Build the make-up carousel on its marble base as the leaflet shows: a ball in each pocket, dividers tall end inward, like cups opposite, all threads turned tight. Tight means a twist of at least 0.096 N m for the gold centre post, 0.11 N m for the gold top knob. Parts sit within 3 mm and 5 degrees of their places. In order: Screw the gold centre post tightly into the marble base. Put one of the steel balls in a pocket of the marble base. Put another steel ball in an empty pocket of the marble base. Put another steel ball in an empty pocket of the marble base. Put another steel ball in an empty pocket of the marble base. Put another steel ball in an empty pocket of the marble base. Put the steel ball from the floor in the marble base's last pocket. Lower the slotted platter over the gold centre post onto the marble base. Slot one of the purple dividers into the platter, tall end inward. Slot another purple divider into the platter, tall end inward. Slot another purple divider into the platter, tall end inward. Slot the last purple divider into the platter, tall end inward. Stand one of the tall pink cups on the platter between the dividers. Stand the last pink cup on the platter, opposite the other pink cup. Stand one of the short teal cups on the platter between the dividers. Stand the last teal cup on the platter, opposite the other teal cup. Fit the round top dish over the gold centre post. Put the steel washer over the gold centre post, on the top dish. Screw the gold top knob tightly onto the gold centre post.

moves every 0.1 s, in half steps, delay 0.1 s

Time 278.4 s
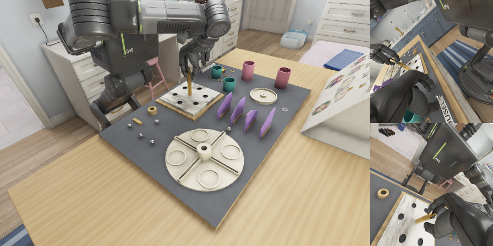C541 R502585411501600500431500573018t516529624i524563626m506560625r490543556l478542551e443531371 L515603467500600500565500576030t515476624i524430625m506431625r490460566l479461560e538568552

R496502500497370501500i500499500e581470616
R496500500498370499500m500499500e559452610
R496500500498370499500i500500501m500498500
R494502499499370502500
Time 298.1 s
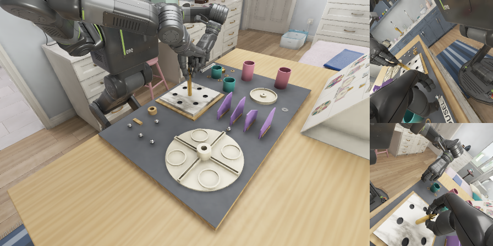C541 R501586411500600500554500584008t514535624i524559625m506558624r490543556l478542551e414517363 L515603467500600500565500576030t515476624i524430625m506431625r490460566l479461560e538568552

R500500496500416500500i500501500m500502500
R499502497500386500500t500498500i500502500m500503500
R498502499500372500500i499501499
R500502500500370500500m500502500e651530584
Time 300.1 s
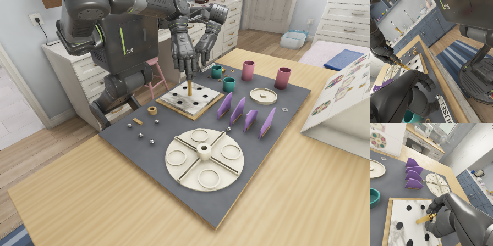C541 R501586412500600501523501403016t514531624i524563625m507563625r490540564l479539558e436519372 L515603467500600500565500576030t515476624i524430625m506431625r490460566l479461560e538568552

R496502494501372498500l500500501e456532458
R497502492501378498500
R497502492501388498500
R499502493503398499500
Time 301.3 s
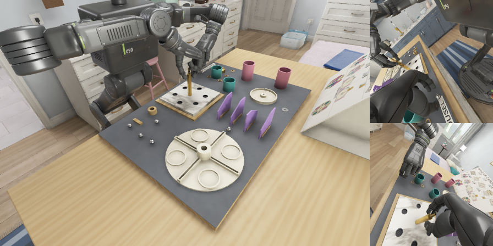C541 R501586411500600500589500546016t515531624i524563625m507563625r490540566l479539559e408542351 L515603467500600500565500576030t515476624i524430625m506431625r490460566l479461560e538567552

hold
R497502496500516500500t500505500i500496500m500496500
R496502498500536500500
R496500498500562500500e557432533
R496502498500578500500t500499500i500501500m500496501e574436539
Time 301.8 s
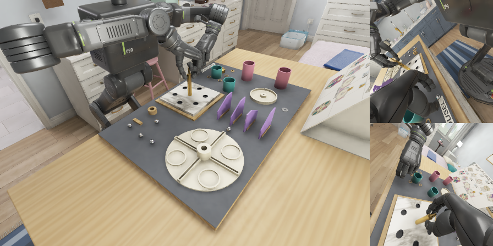C541 R501586411500600500592500539013t515533624i524561625m507561625r490540566l479539559e408540352 L515603466500600500565500576030t515476624i524430625m506431625r490460566l479461560e538568552

R496502498500592500500t501504499i499499500m499499500
R496502498500602500500t502512496i499495498m499496498r500500498l500501498
R496500498500610500500t502519493i498490497m499493495r500500497l501500497
R498500499500616500500t503521492i498489496m500491495
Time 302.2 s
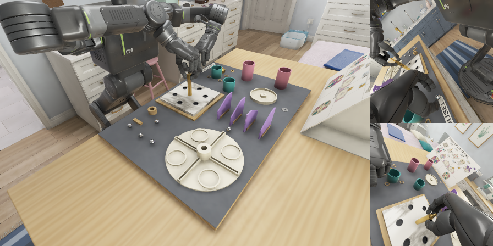C541 R501586411500600500597500477009t514535624i524560625m506559625r490540566l478539559e414531356 L515603467500600500565500576030t515476624i524430625m506431625r490460566l479461560e538568552

R501500498500622500500t503519493r500500497l501501497
R499500497499624502500m500493497r500500497l501501498e646450619
R501500498499626502500l500500498
R499500497499624502500r500500497l500500498e621464629
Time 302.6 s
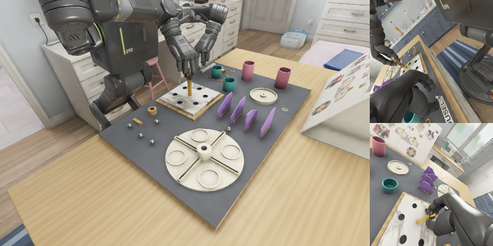C541 R501586411500600501552501414007t514536624i524559625m506558624r490540562l479540555e432522368 L515603467500600500565500576030t515476624i524430625m506431625r490460566l479461560e538568552

R499500497499626502500e606466633
R499500497500624500500e599502607
R502500496500626500500t505520492r500501497l500501498e599556571
R500500496502624501500e586558561
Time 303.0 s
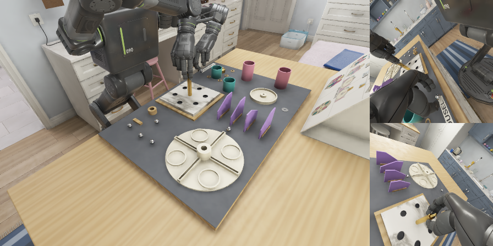C541 R501586412500600500481500402007t513536624i524559625m506558624r490540559l479540553e445517383 L515603467500600500565500576030t515476624i524430625m506431625r490460566l479461560e538568552

R498500495502624501500e570534566
R498500495502624501500e557518564
R498500495502620501500r499501499l500501499
R498500495502606501500e538542523
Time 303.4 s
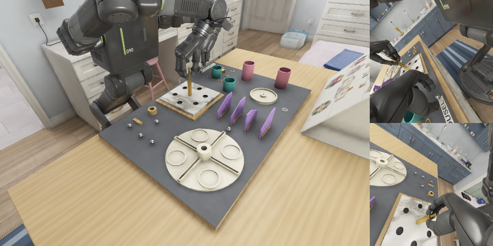C541 R502586412500600499410500457007t513537624i524559625m506558624r490541557l478541552e452524385 L515603467500600500565500576030t515476624i524430625m506431625r490460566l479461560e538568552

R496500494502588501500
R496500494503578499500
R496500494501578498500
R496500494501578498500
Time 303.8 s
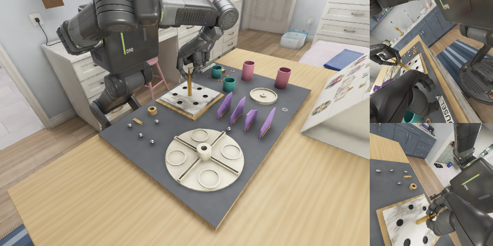C541 R502586411499600499401500514007t513537624i524559625m506558624r490542556l478542551e451529381 L515603467500600500565500576030t515476624i524430625m506431625r490460566l479461560e538568552

R496500494503576499500
R496500496503576499500
R496500496503576499500e498506495
R496500496503578499500
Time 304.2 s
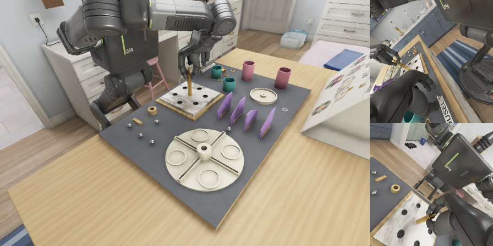C541 R502586411500600499424500565007t513537623i524559625m506559624r490542556l478542551e445529374 L515603467500600500565500576030t515476624i524430625m506431625r490460566l479461560e538568552

R496500496503578499500
R497500496501578498500
R497500496501576498500t506518493i498489496r500501500
R497500496503576499500
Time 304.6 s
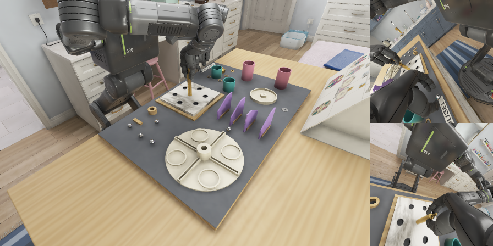C541 R502586411499600499467501594007t513537623i524559625m506559624r490542556l478542551e435529366 L515603467500600500565500576030t515476624i524430625m506431625r490460566l479461560e538568552

R496500496503576499500
R496500496501578498500e479454514
R496500498501576498500
R496498498501570498500
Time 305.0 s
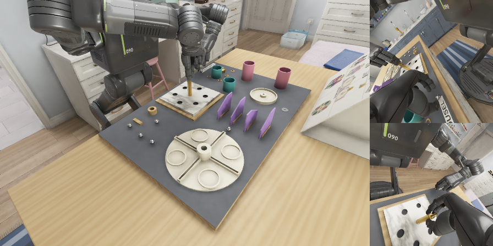C541 R501586411499600499517501598007t514537624i524559625m506558624r490543556l478542551e423524362 L515603467500600500565500576030t515476624i524430625m506431625r490460566l479461560e538568552

R497498496502558496500
R497498496501536498500
hold
hold
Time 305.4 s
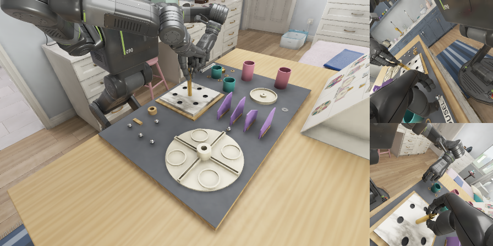C541 R501586411500600500554500584006t513537623i524559625m506558625r490543556l478542551e414518363 L515603467500600500565500576030t515476624i524430625m506431625r490460566l479461560e538568552

hold
R495502502 L495500497500500500500
hold
Rt508519493i497489496
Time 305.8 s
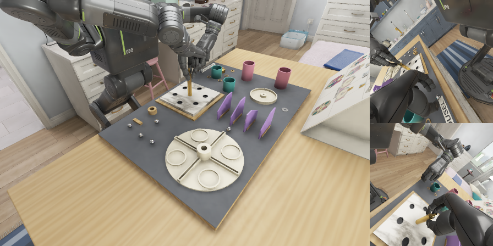C541 R501586411500600500555500584006t512537623i524559625m506558624r490543556l478542551e414517363 L515603467500600500565500576030t515476624i524430625m506431625r490460566l479461560e538568552

hold
hold
R496502500500488500500t507515495i498491497m500495498 L496502496
R496502498499476502500t503506498i499497499m500498499
R496502498501466503500t500499500i500501500m500501500
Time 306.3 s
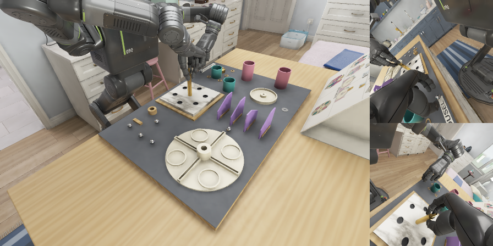C541 R501586411500600500551500586006t513537624i524559625m506558624r490543556l478542551e414518363 L515602467500600499565500576030t515476624i524430625m506431625r490460566l479461560e538568553

R497502501502456501500i500501500
R498502499500438500500t500499500i500502500m500502500
R498502499500420500500t500499500i500502500m500503500
R498502499500410500500
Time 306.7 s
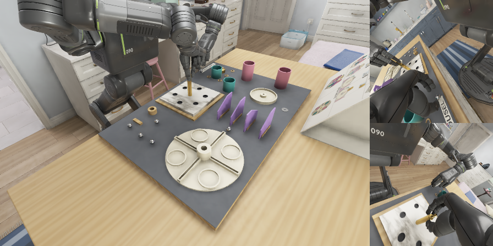C541 R501586411500600500518500598011t513534624i524561625m506560624r490543556l478542551e421523362 L515602467500600499565500576030t515476624i524430625m506431625r490460566l479461560e538568553

R498502499500408500500
R498502499500408500500t500500499i500499500m500499500
R498502499499406502500i500499500m500499500
R496502498499408502500e609512585
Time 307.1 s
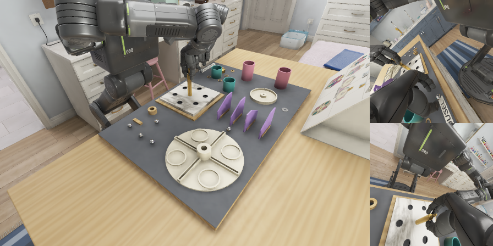C541 R502586411500600500457500590013t513533624i524561625m506561624r490543556l478542551e435530366 L515603467500600499565500576030t515476624i524430625m506431625r490460566l479461560e538568553

R496502500500416500500t500499500
R496502500500446500500
hold
R496502496
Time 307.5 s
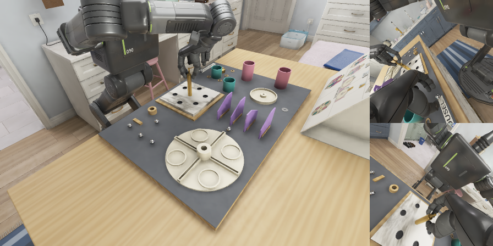C541 R502586412500600501420499561013t513533623i524561625m506561624r490543556l478542551e446532373 L515603467500600499565500576030t515476624i524430625m506431625r490460566l479461560e538568553

hold
hold
Rt501499501i500501500m500501500r500499502l500499503
hold
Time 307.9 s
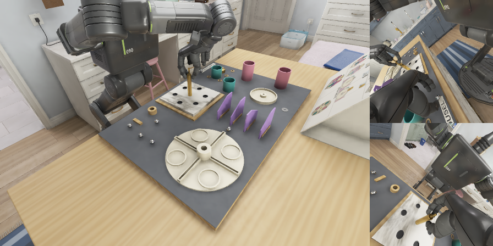C541 R502586411500600500420499561013t513533623i524561625m506561624r490543556l478542551e446532374 L515602467500600499565500576030t515476624i524430625m506431625r490460566l479461560e538568552

R494502499l501499503
Rr500500502l501499503
R494502499t501499500m500501501l501499504
Rr501497504
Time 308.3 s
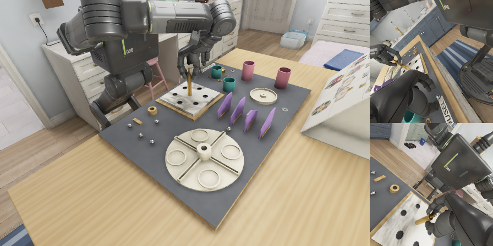C541 R501586411500600500421500561015t513532624i524562625m506562624r490542559l478540555e446532373 L515603467500600499565500576030t515476624i524430625m506431625r490460566l479461560e538568553

Rt501499500r500497504l500499504
R496502498
R496502498500502500500t501505500i499495500m500495500r500501504
R497502496500508500500
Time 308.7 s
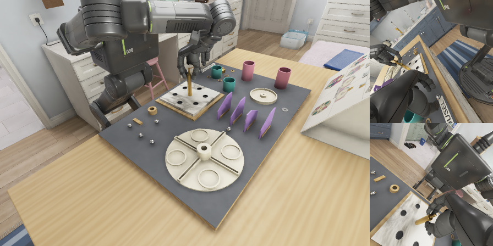C541 R502586412500600500421500561016t514531624i524562625m506563625r490539563l478539559e446532373 L515603467500600499565500576030t515476624i524430625m506431625r490460566l479461560e538568553

R497502496500512500500m500495500
R497502496500514500500t500499500i500500499m500495500
R496502496498514499500m500495500
R496502496498514499500t501501500i500499500m500499500
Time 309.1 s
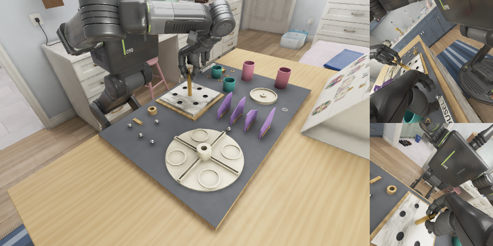C541 R502586412499600500426499567010t514533625i524560625m506557626r490540566l478539559e445532373 L515603467500600499565500576030t515476624i524430625m506431625r490460566l479461560e538568553

R497502496500512500500t501509497i499495499m500497497r500500499
Rt502517495i499491498m500493496r500500497l501500497
hold
R495502497i498491497r500500497
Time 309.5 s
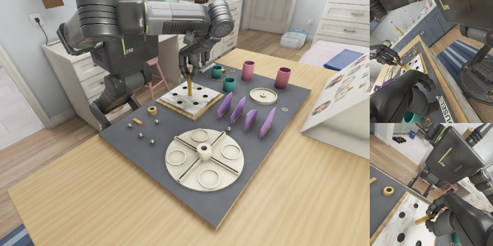C541 R502586411499600500430499571008t515535624i524559625m506556625r490540565l478539559e444532372 L515603467500600499565500576030t515476624i524430625m506431625r490460566l479461560e538568553

Rt502514495m499492496r500500497l501501497
R495502497498504499500m499493497
R496502496499514497500r500500497
R496502496501528498500r500500497l500500498
R496502496500536500500
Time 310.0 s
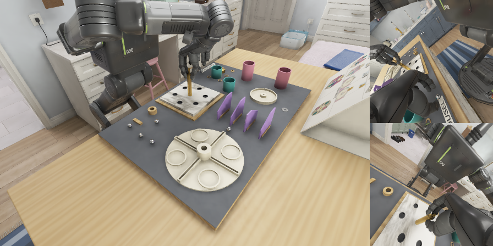C541 R502586411500600500433500574007t514535624i524559625m506556625r491540561l479540554e443532371 L515603467500600499565500576030t515476624i524430625m506431625r490460566l479461560e538568552

R496502496500538500500t503516495i498490497m500493496r499501497l500500498
R495502497500538500500t504515495i498491497l500501498e516482521
R495502497500538500500t505517495i498491497m499491496
R496502496498538499500t507519493i498490496m499490495r500501499l500501499
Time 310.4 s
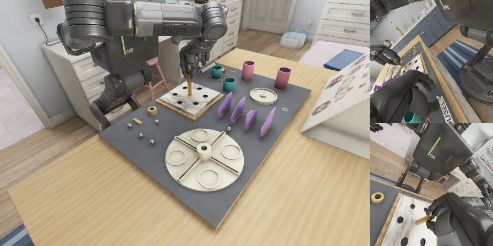C541 R502586411500600500453500588007t512536624i524558625m506557625r490541557l479540552e438531368 L515602467500600499565500576030t515476624i524430625m506431625r490460566l479461560e538568553

R496502496501536498500t508520493m499489495r500502499l500501499
R496502498501528498500i498490496m500490495
R496502498500520500500
hold
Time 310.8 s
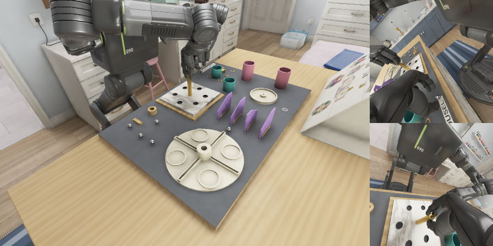C541 R501586411500600500474500597005t511536624i524557625m506556625r490542556l478542551e433529365 L515603467500600499565500576030t515476624i524430625m506431625r490460566l479461560e538568553

R496502498500504500500t510519493
hold
hold
R496502496500510500500t511520493i497490496
